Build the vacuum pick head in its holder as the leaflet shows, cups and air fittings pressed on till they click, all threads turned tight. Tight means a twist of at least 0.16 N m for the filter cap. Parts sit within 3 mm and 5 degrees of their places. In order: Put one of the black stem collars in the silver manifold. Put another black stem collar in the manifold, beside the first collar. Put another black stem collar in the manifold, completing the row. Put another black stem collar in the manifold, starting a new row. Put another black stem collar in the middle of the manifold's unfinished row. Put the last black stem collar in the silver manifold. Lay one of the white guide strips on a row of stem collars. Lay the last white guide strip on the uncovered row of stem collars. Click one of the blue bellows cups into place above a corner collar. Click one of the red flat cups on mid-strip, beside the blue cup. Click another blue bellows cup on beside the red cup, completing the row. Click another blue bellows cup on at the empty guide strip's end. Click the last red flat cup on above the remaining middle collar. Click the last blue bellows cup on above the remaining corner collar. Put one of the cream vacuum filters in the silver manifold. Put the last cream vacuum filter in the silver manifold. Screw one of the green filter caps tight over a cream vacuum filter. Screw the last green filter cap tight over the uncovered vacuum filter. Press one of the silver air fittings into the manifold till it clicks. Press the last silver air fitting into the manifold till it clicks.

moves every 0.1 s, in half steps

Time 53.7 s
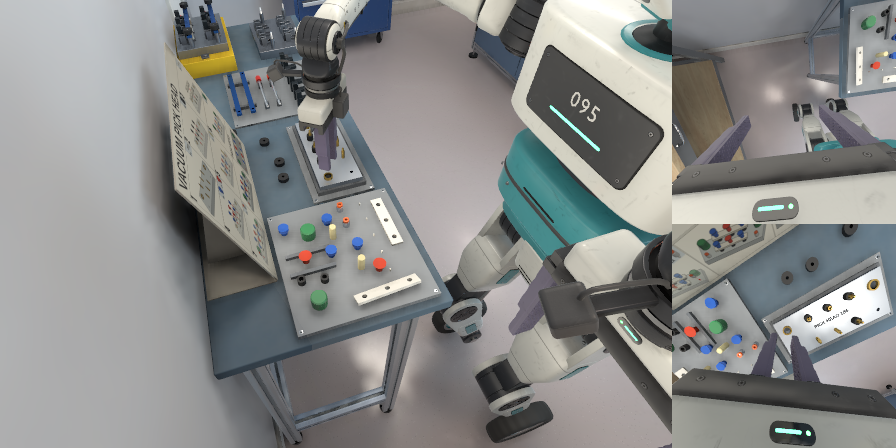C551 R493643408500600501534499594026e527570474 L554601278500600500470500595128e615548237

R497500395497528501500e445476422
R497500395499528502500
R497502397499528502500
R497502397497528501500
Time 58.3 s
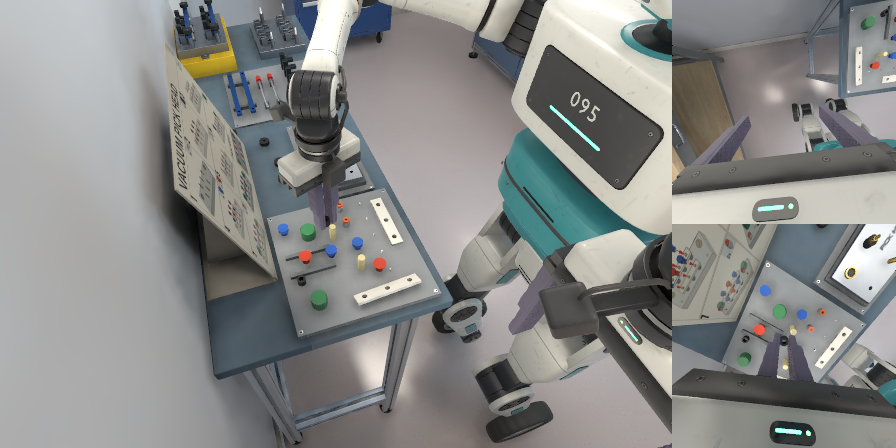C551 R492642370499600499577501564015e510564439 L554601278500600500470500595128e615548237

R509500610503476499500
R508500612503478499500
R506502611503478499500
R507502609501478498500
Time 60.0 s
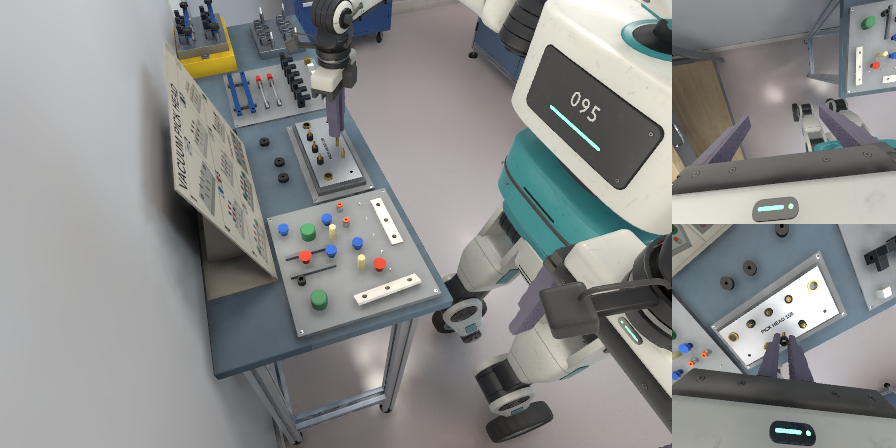C551 R497646437500600500539500592015e549577492 L554601278500600500470500595128e615548237

hold
R500502500
R500504500
R500508500
R500510500
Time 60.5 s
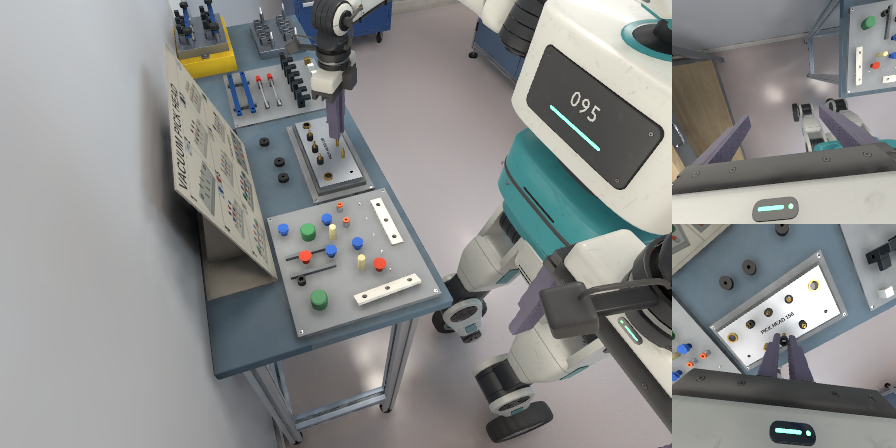C551 R497647437500600500539500592015e549577492 L554601278500600500470500595128e615548237

R500510500
R500510500
R500512500
R500512500
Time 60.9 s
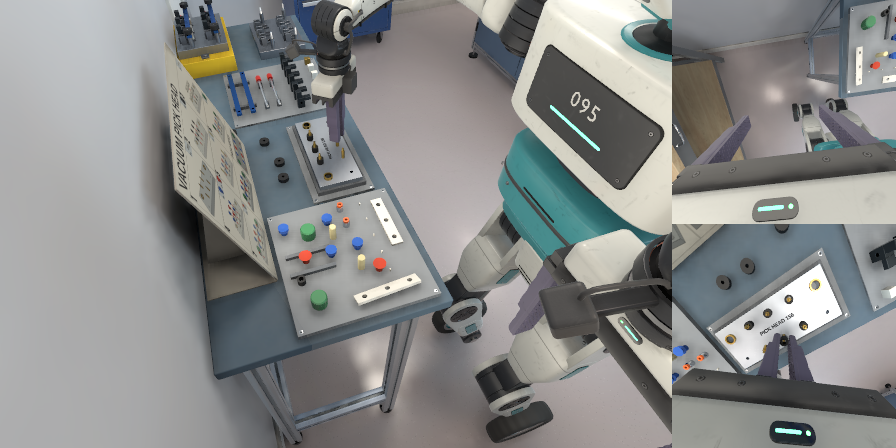C551 R497650437500600500539500592015e549577492 L554601278500600500470500595128e615548237

R500512500
R500510500
R500510500
R500512500
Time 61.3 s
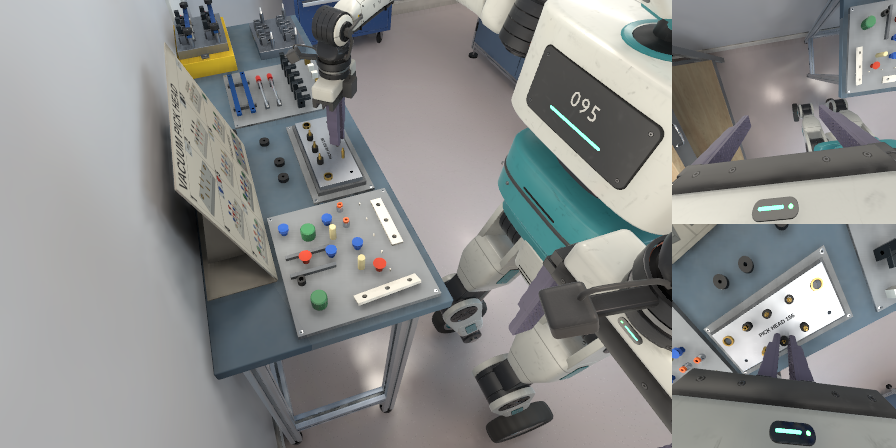C551 R497652437500600500539500592015e549578492 L554601278500600500470500595128e615548237

R500512500
R500510500
R500510500500500500511
hold
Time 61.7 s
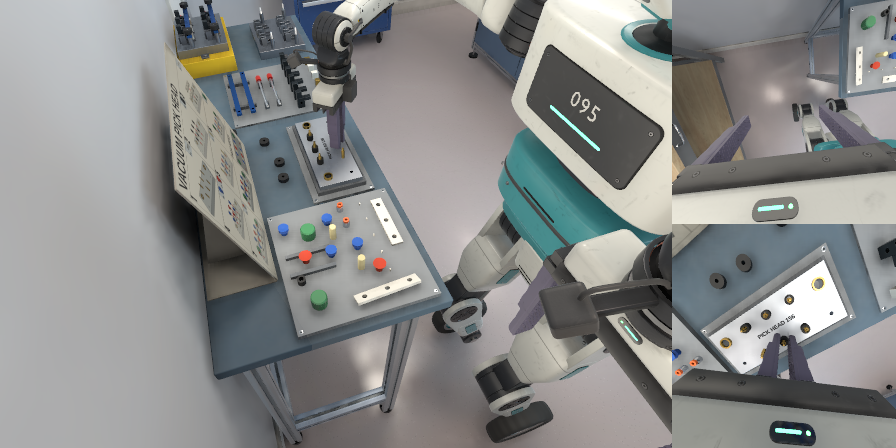C551 R497655437500600500539500592015e549578492 L554601278500600500470500595128e615548237

hold
hold
hold
hold
R500476500
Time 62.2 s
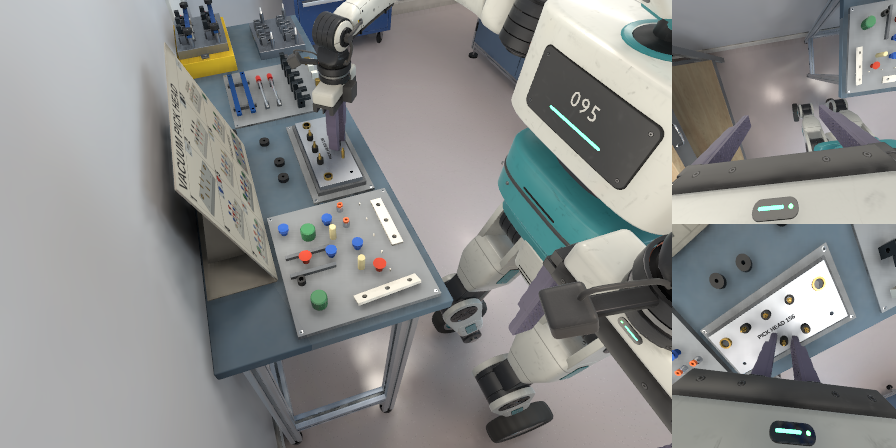C551 R497654437500600500539500592026e549578492 L554601278500600500470500595128e615548237

R498452495
R494444471
R490450440501502498500e453474472
R485470414501512498500e431464453
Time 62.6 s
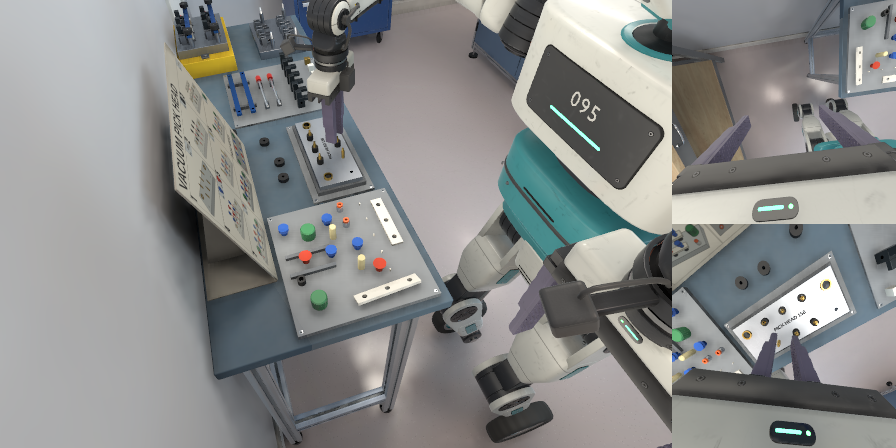C551 R495643428500600500541500591026e544575489 L554601278500600500470500595128e615548237

R481492401500524500500e426464442
R479502396500530500500
R481502392500532500500
R481502392497532501500
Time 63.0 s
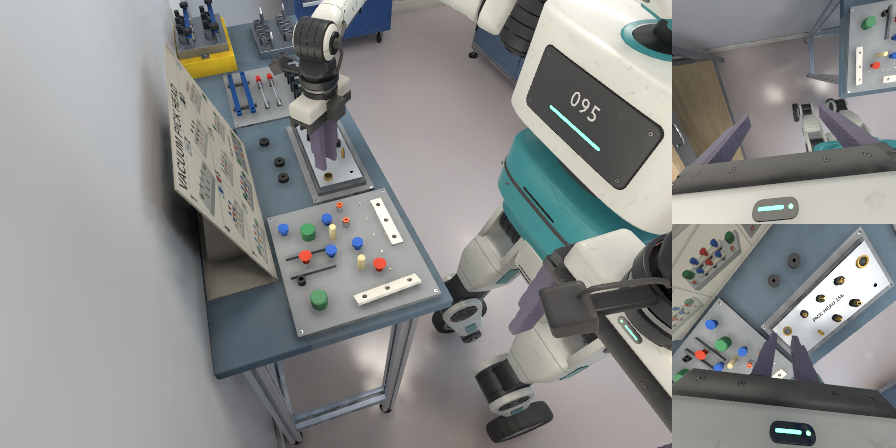C551 R491643405500600501560499580026e527568473 L554601278500600500470500595128e615548237

R482500395497532501500
R482500395497532501500
R480502394499530502500
R480502394499530502500e461488403
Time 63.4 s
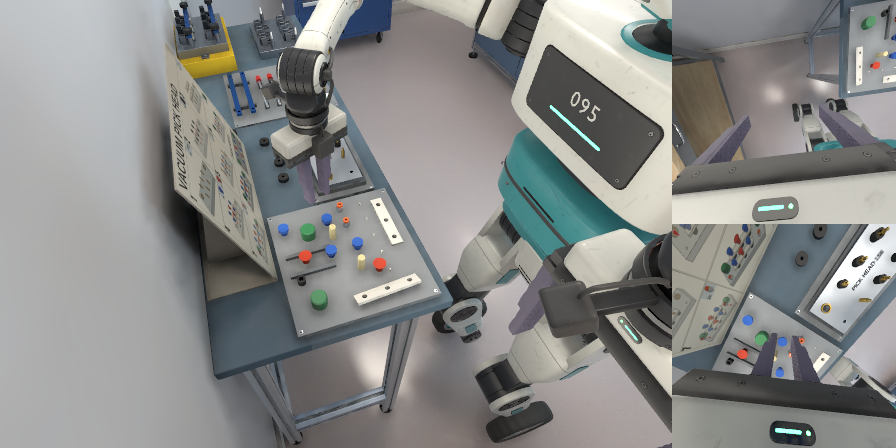C551 R487643385500600501576499565026e514566454 L554601278500600500470500595128e615548237

R482502395497530501500e468490402
R479502396497532501500
R479506396499532502500
R480512399499530502500
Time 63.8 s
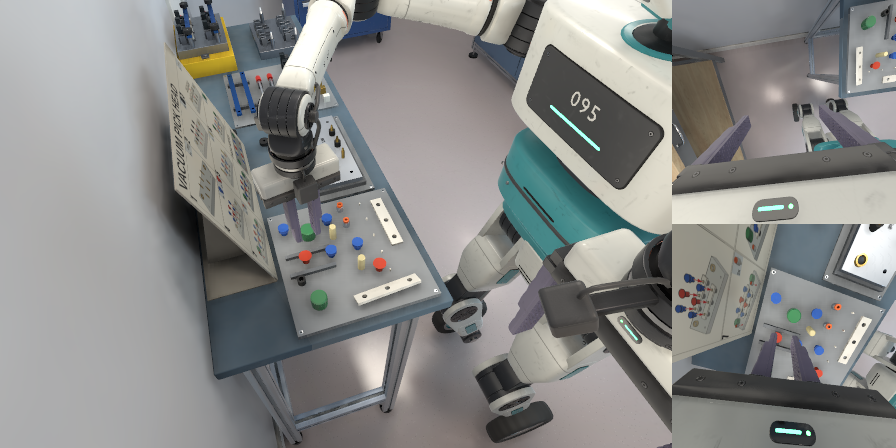C551 R483644359500600501590499543026e508565431 L554601278500600500470500595128e615548237

R483518407499530502500
R487518428499530502500
R489516451497528501500
R494508475497518501500
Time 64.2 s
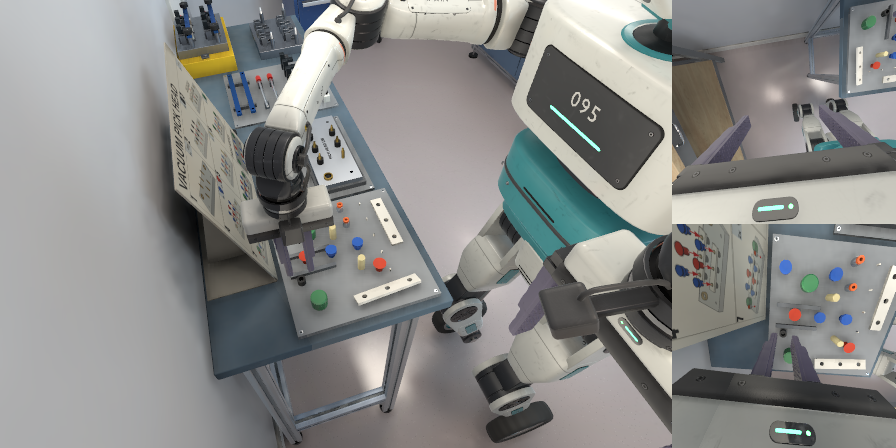C551 R480648344501600500597499522026e508569414 L554601278500600500470500595128e615548237

hold
R497500501
R497500501499500502500
hold
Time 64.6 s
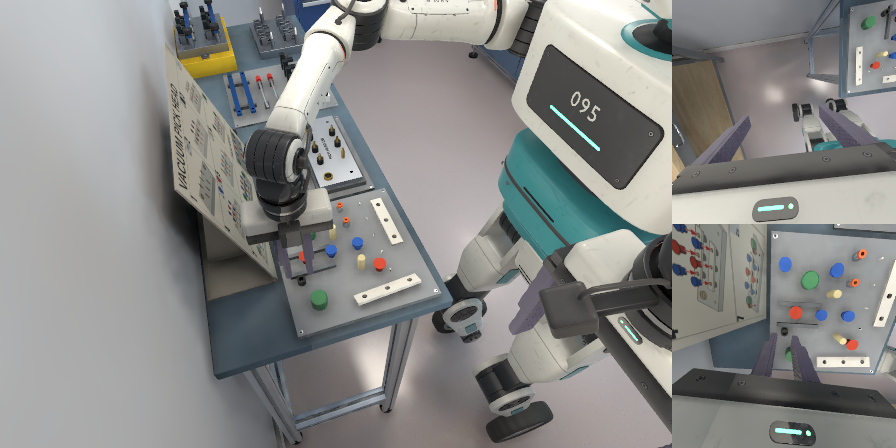C551 R480648344500600500598500521026e508569413 L554601278500600500470500595128e615548237

hold
R499514502
R499530502
R500538500
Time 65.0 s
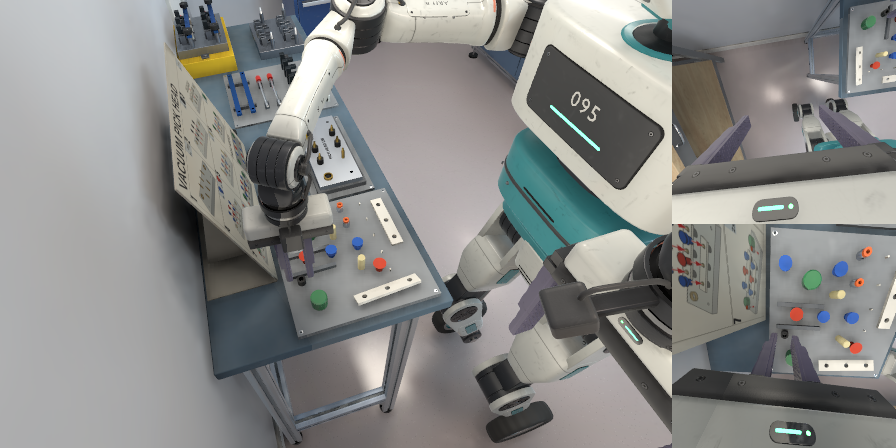C551 R480651344500600500598500521026e508571413 L554601278500600500470500595128e615548237

R500538500
R500534500
R500524500
R502512501
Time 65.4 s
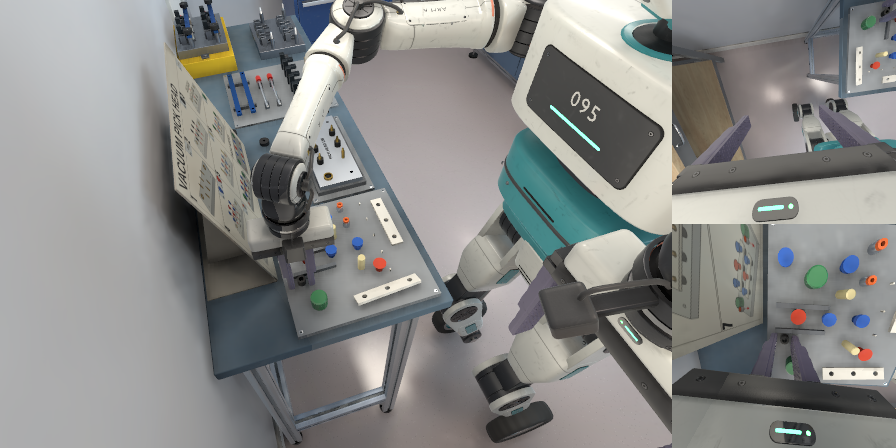C551 R480659344500600500598500521026e507574412 L554601278500600500470500595128e615548237

hold
hold
R498500499500500500483
hold
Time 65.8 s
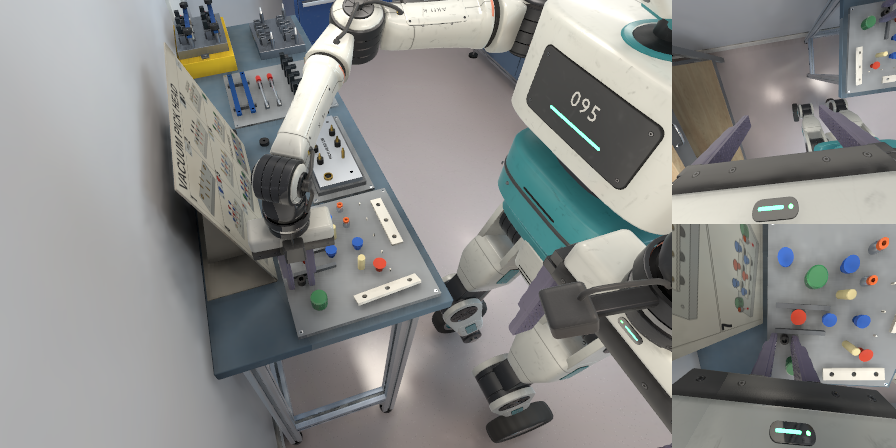C551 R480659344500600500598500521026e507574412 L554601278500600500470500595128e615548237

hold
hold
hold
hold
R500476500500500500495
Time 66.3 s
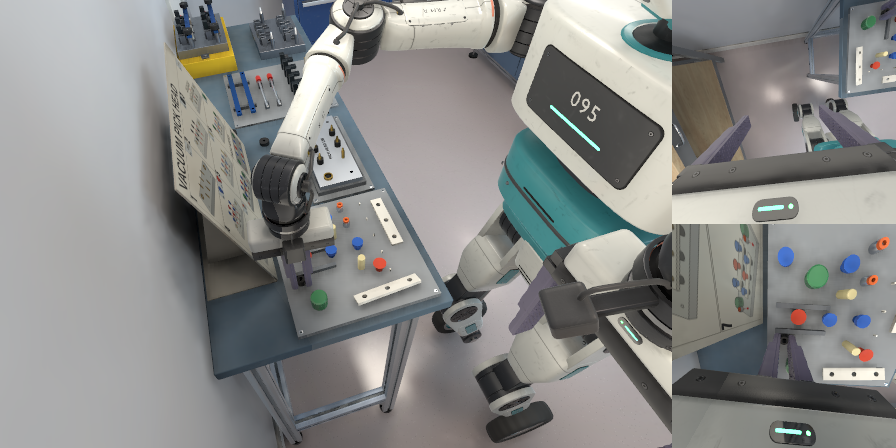C551 R480659344500600500598500521014e507575412 L554601278500600500470500595128e615548237

R501452503
R503430512
R507424528500498500500e503452532
R515446558500484500500
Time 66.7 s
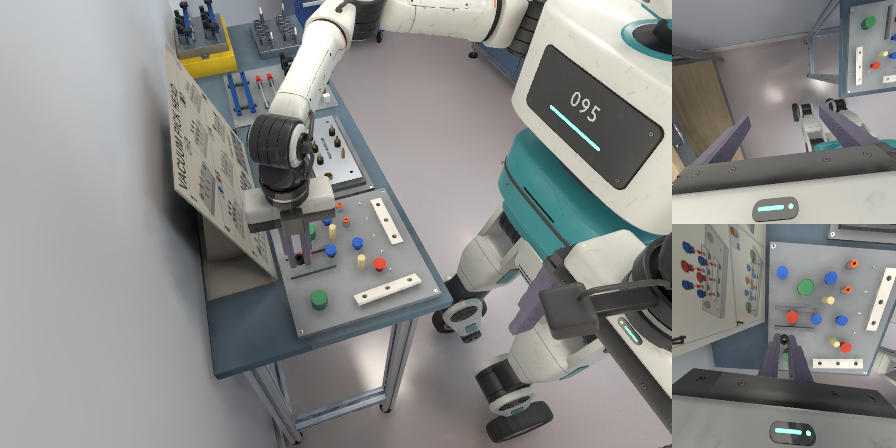C551 R481643348499600499597501523014e508567417 L554601278500600500470500595128e615548237

R524476588501470498500
R524494601501466498500
R526500602501466498500
R527502600503464499500
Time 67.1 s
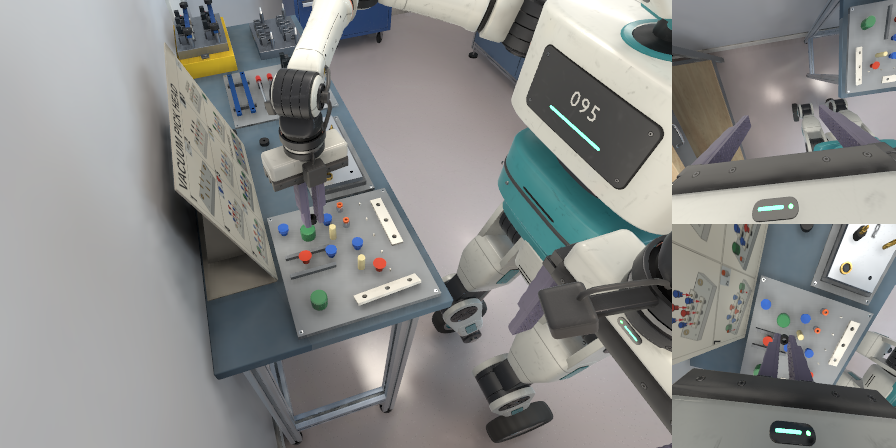C551 R486642367499600499590501544014e510564439 L554601278500600500470500595128e615548237

R526502602503464499500
R526502602503464497500
R526502602501464498500e542504590
R526500602501464498500
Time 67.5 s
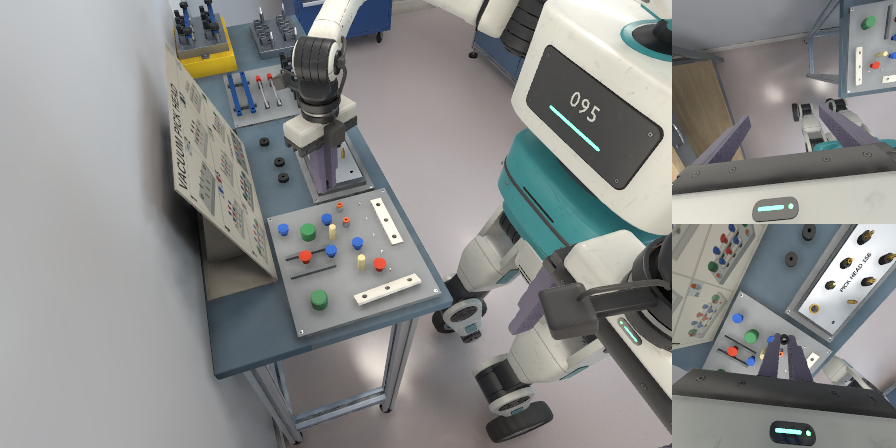C551 R493642392499600499572501570014e518565460 L554601278500600500470500595128e615548237

R526500602503464499500
R526502602503464499500
R526502602501464498500
R526502598501464498500
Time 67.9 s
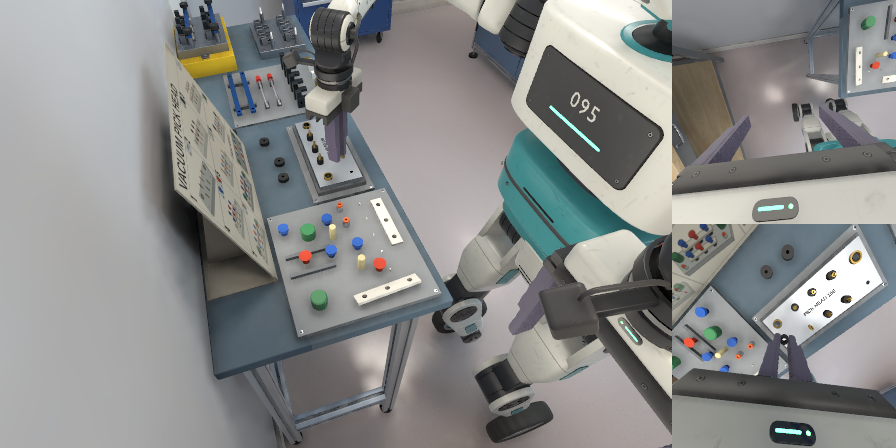C551 R498642415500600499550501587014e532570479 L554601278500600500470500595128e615548237

R522506587503468499500
R516518562503480499500
R508526535
R502520514
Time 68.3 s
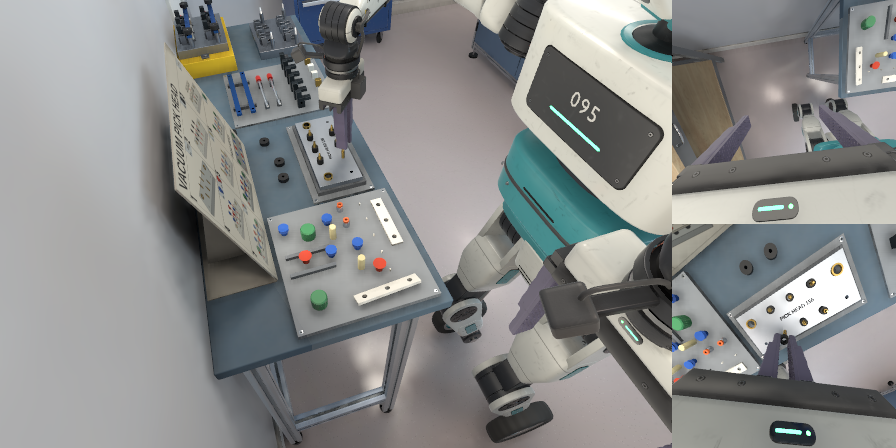C551 R501646426500600500538500592014e543575488 L554601278500600500470500595128e615548237

hold
hold
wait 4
R500502500
R500506500
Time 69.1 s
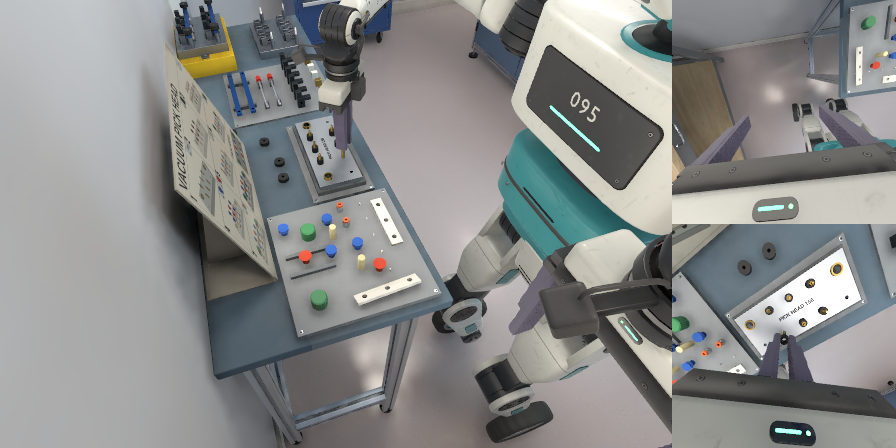C551 R501647426500600500539500592014e543575489 L554601278500600500470500595128e615548237

R500510500
R500512500
R500512500
R500512500
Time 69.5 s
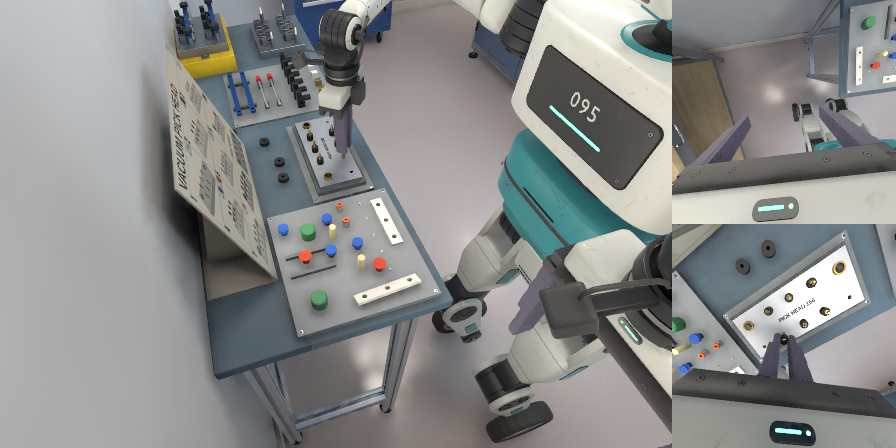C551 R501649426500600500539500592014e543576488 L554601278500600500470500595128e615548237

R500510500
R500510500
R500512500
R500512500
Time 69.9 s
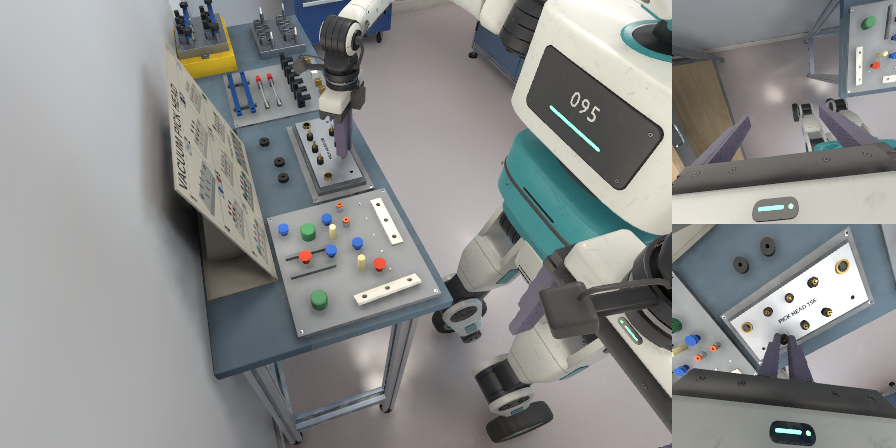C551 R501652426500600500539500592014e543576488 L554601278500600500470500595128e615548237

R500512500
R500512500
R500510500500500500512
R500506500
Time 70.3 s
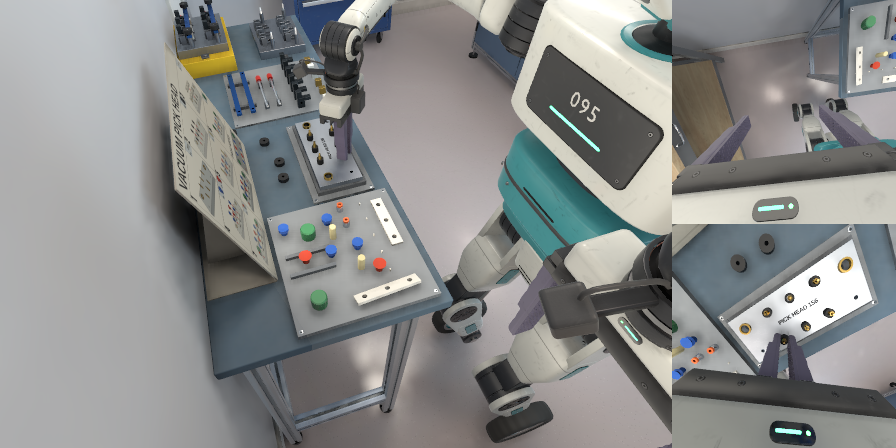C551 R501654426500600500539500592014e543576488 L554601278500600500470500595128e615548237

hold
hold
R500500500
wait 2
R500480500
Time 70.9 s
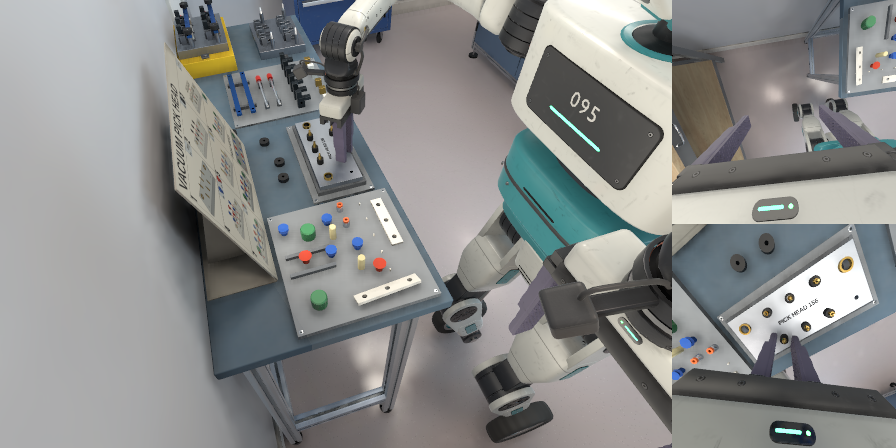C551 R501654426500600500539500592026e543576488 L554601278500600500470500595128e615548237

R502460496500500500507
R510448478e494480495
R519448458500504500500
R529468436500520500500
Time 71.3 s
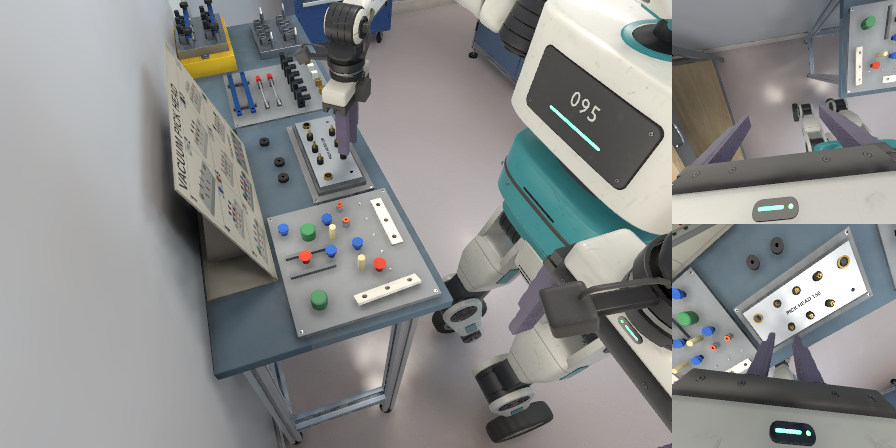C551 R504643420500600500542500591033e541573487 L554601278500600500470500595128e615548237

R537492420500536500500
R539504415500544500500
R542504414501546498500e440476439
R540506413498546499500e443472432
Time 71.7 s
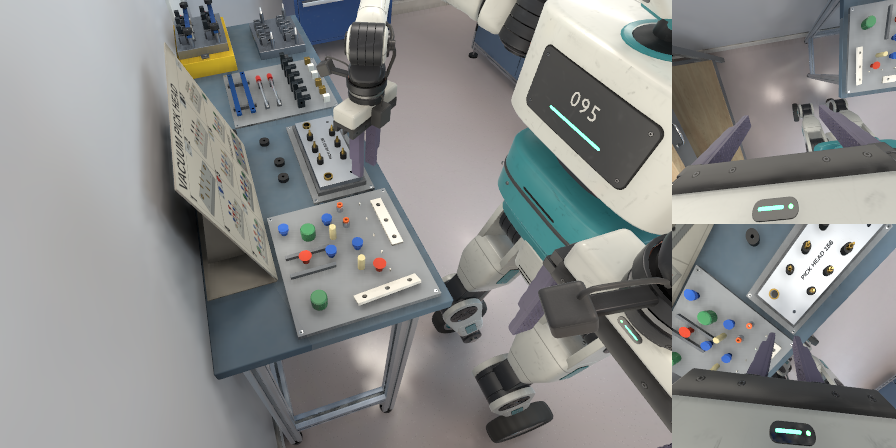C551 R513643401500600501569499572033e529568476 L554601278500600500470500595128e615548237

R539510415498546499500
R537514420498546499500
R534516425498546499500
R526516444497546501500
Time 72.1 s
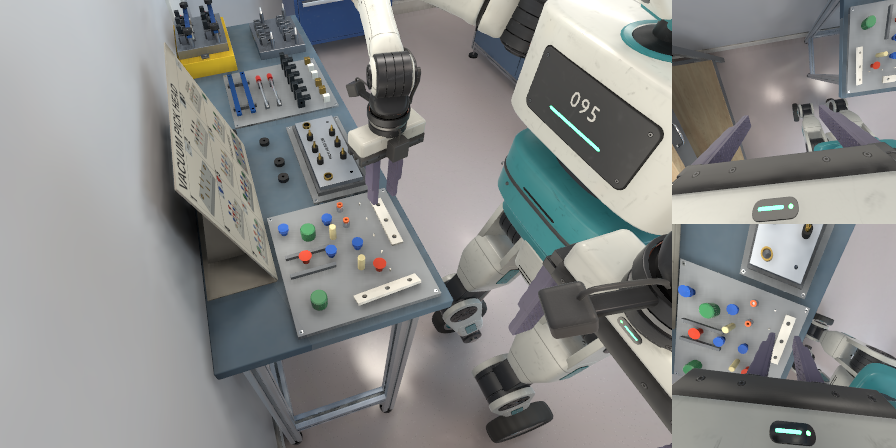C551 R521647384500600501590500545033e517565459 L554601278500600500470500595128e615548237

R518514462497542501500
R509508480498526499500
hold
hold
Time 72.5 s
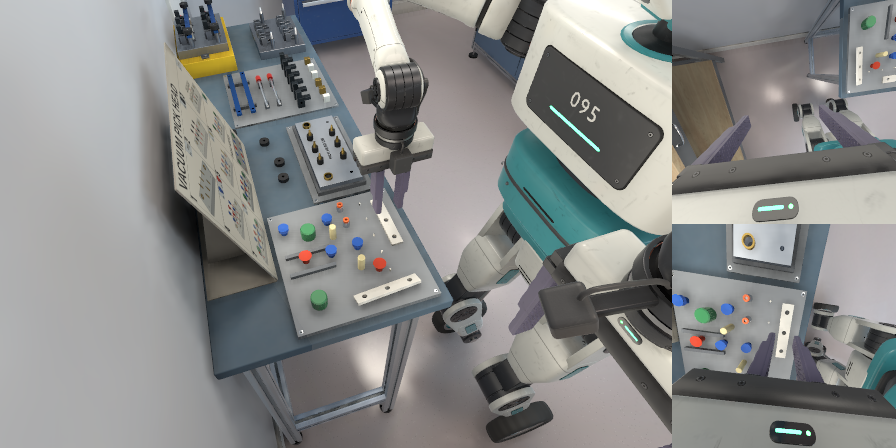C551 R522648380500600500596500530033e514565453 L554601278500600500470500595128e615548237

hold
R499516502
R499532502
R500540500
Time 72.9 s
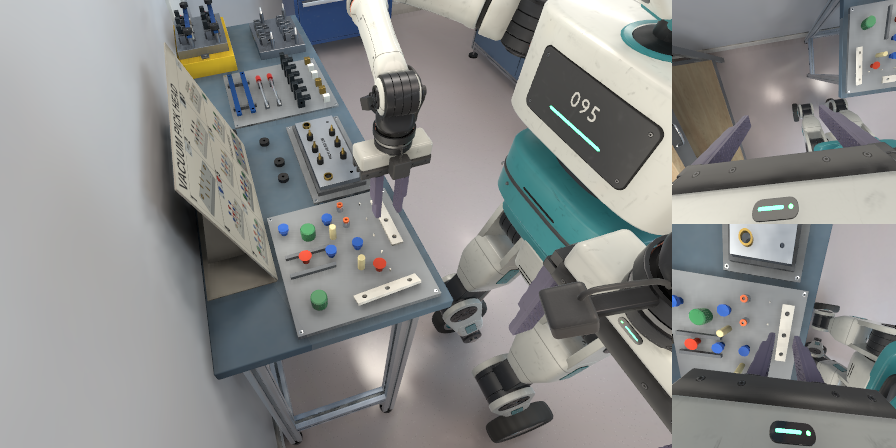C551 R522653381500600500595500530033e514567453 L554601278500600500470500595128e615548237

R500542500e494512493
R500536500
R500524500
R500512500
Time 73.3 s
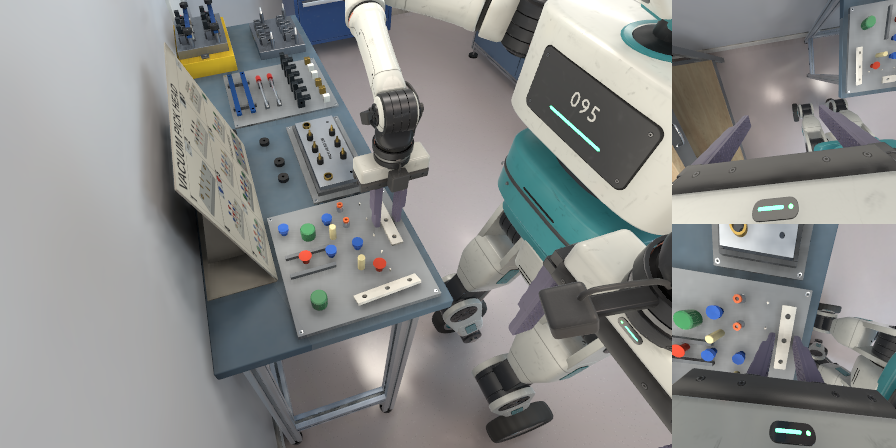C551 R522659380500600500595500530033e513570452 L554601278500600500470500595128e615548237

R500504500
hold
R500500500500502500483
hold
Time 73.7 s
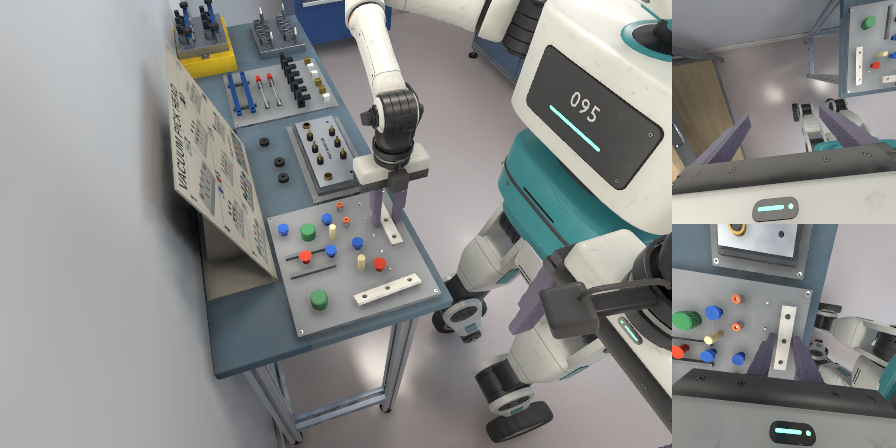C551 R522660380500600500596500529033e513570452 L554601278500600500470500595128e615548237

R500500500500500500500
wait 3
R500500500500500500492
hold
hold
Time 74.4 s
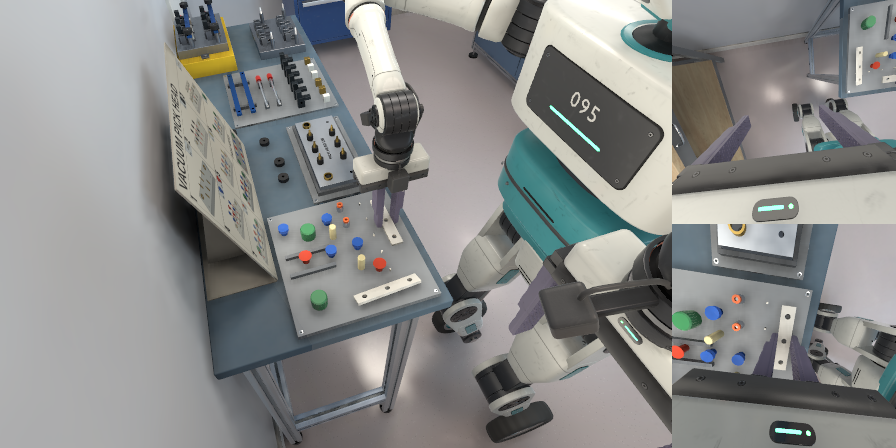C551 R522660380500600500596500529024e513570452 L554601278500600500470500595128e615548237

R500476500
R499448502
R492428514
R480422528
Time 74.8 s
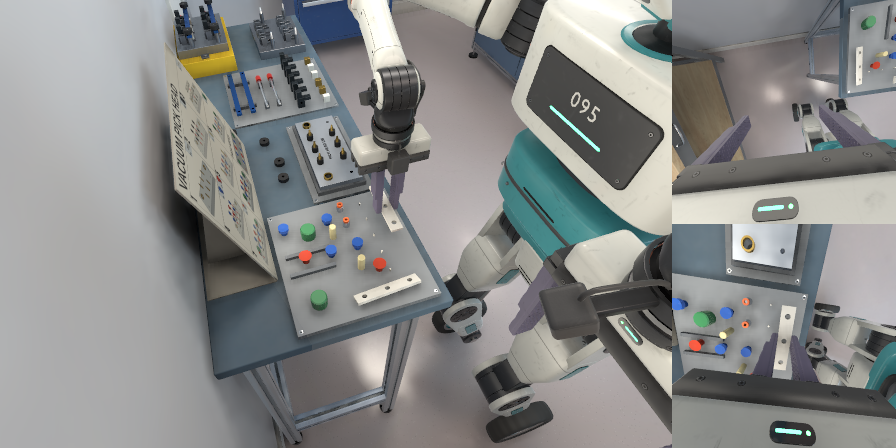C551 R521648382500600500596500529024e515566455 L554601278500600500470500595128e615548237

R461448552
R443480575
R438498586e547514574
R436500587e548512564
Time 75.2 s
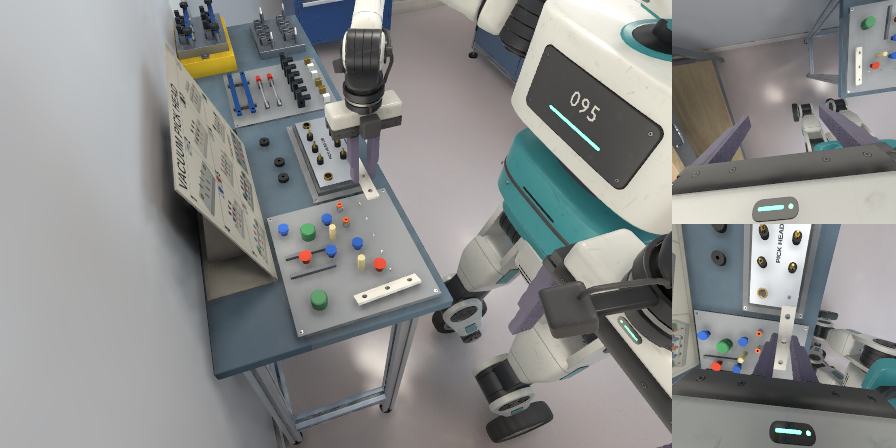C551 R509643399501600499596500529024e524566470 L553601278500600500470500595128e615548237

R436500587e544516553
R436500587e542518548
R436502587
R436502587
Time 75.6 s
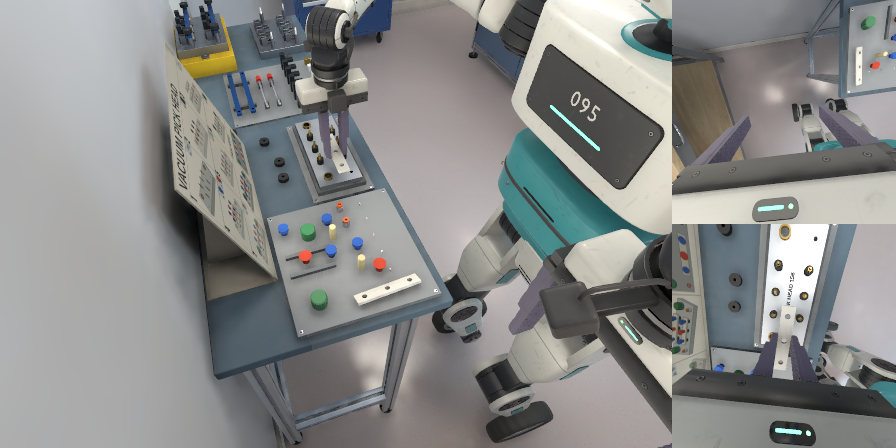C551 R495643418501600499596500529024e534570481 L554601278500600500470500595128e615548237

R437502584
R443506577
R460516554
R478524529
